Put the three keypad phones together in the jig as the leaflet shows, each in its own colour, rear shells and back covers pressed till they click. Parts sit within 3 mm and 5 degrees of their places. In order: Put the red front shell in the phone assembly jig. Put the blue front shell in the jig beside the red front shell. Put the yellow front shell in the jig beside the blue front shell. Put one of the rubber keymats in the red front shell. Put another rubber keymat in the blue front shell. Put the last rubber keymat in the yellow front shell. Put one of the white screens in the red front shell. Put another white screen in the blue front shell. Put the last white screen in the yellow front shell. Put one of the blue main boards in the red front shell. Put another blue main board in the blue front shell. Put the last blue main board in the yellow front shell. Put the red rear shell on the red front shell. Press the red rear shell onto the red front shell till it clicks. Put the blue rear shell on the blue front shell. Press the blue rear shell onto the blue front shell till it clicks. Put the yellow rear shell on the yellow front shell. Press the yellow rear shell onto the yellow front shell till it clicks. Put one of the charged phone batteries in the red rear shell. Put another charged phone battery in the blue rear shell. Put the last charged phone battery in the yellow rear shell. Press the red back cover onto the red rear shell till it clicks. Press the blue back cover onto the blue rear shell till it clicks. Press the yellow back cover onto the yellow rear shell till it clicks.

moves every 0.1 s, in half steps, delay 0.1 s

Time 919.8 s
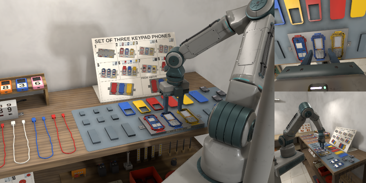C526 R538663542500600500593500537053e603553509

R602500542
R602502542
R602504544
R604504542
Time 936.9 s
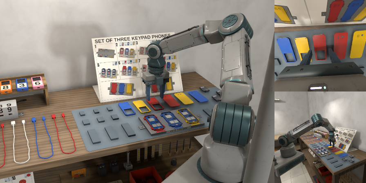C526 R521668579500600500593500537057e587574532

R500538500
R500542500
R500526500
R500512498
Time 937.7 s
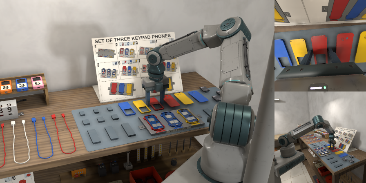C526 R521675578500600500593500537055e586577534

hold
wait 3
R500484500
R499468496
R498454477
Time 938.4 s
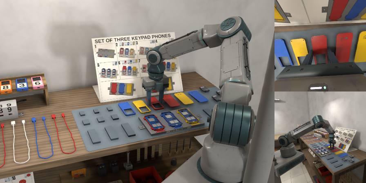C526 R521673578500600500593500537047e586577533

R497454451
R495460420
R493474397
R493486385
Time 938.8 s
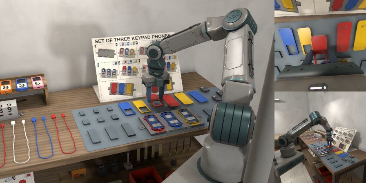C526 R520665567500600500593500537047e588568528

R493496385
R492504391
R492510401
R495514420
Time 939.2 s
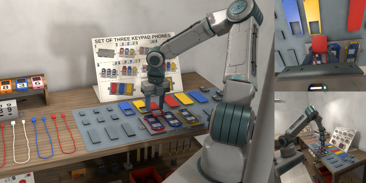C526 R519665544500600500593500537047e589558520

R497514442
R498514469
R498510489
R498506498
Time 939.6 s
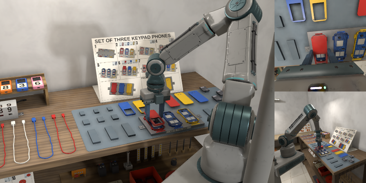C526 R519667534500600500593500537047e587554518

R500502500
hold
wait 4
R500506500
R500512500
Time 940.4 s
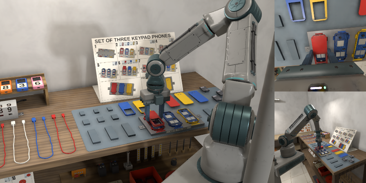C526 R519668534500600500593500537047e586555518

R500514500
R502512500
hold
R500502500500500500506
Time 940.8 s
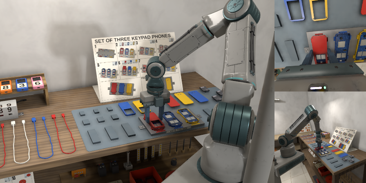C526 R519670534500600500593500537047e586556520

hold
hold
hold
R500502500
R500506500
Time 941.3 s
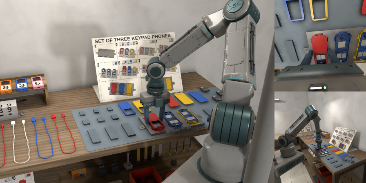C526 R519670534500600500593500537053e586556520

R500508500
R500506500
hold
hold
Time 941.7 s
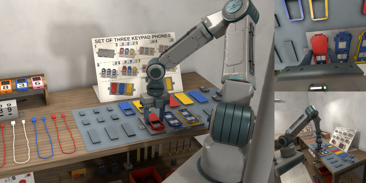C526 R519672534500600500593500537053e585557520

R500500500500500500492
hold
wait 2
R500500500500500500506
hold
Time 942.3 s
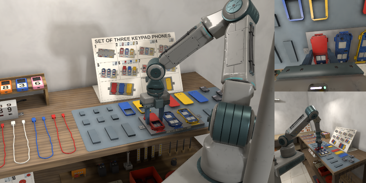C526 R519672534500600500593500537048e585557520

hold
hold
R500498500
R500482500
R500468500
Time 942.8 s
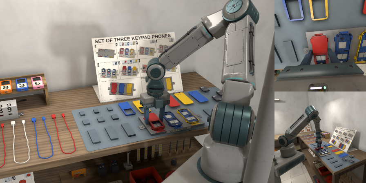C526 R519671534500600500593500537054e585557520

R500472500
R500488500500500500460
R500500502
R499504504
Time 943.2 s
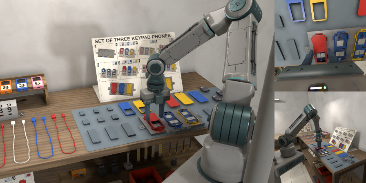C526 R519667534500600500593500537032e587555518

R498506502
R498508502
R500510500
R500512500
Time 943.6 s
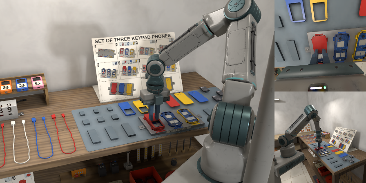C526 R518668535500600500593500537014e586555519

R500512500
R500514500
R500518500
R500522500
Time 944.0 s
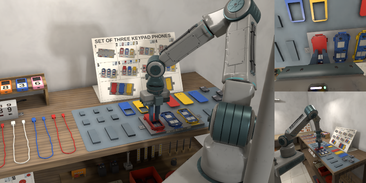C526 R518669535500600500593500537014e586556519

R500526500
R500528500
R500530500
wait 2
R500500500
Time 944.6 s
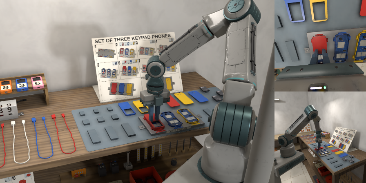C526 R518669535500600500593500537014e586556520

R497476504
R482462519
R464464538502500500540
R444482561500500500540
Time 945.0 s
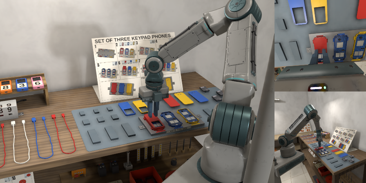C526 R516664537500600500593500537014e586555518

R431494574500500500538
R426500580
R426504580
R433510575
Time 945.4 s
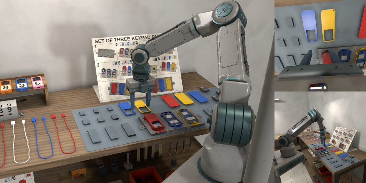C526 R504663550500600500593500537057e578562526

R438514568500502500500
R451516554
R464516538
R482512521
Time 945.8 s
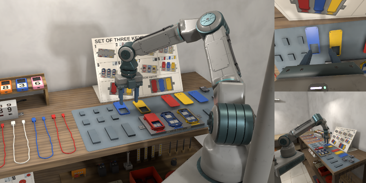C526 R491666564500600499593500536057e567572533

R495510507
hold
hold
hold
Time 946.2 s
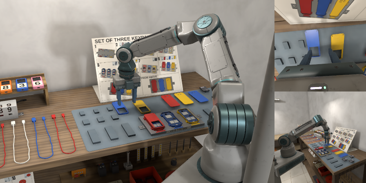C526 R490668566500600500593500536057e565575534

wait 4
R489496492
R481494482
R474494475
R478498476
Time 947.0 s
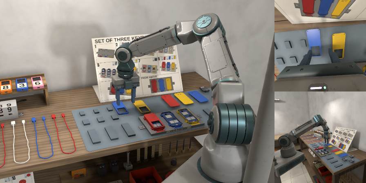C526 R488667565500600500593500536057e563574534

R485504483
R493508493
hold
hold
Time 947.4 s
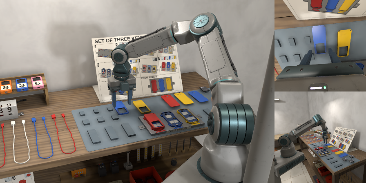C526 R485667561500600500593500536057e561574534

hold
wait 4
R495496513
R491494527
R487496534
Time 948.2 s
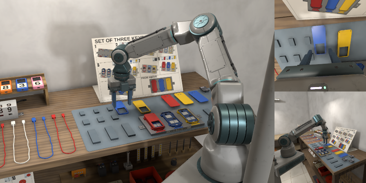C526 R484667562500600500593500536057e561575534

R488498532
R492502521
R496506509
R500506502
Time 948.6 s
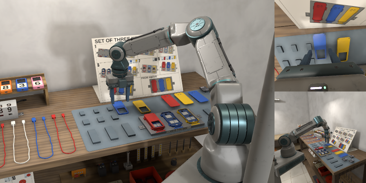C526 R482667568500600499593500536057e558578535

hold
hold
hold
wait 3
R500520498
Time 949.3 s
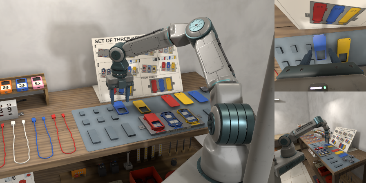C526 R482668568500600500593500536057e558578535

R500538498
R500542498
R500528500
R500512500
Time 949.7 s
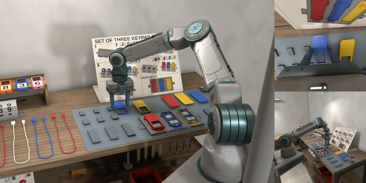C526 R482674568500600500593500536057e557581537

hold
R500512500500500498488
hold
hold
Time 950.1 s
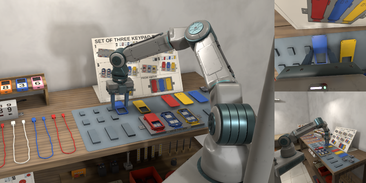C526 R482674568499600500593501536047e558582537

hold
hold
hold
R502492500
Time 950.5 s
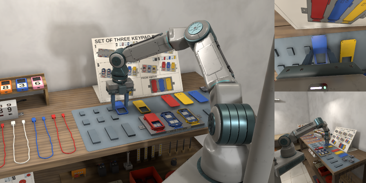C526 R482674568499600500593501536047e558582537

R504476499
R518458493
R538450483
R564456471
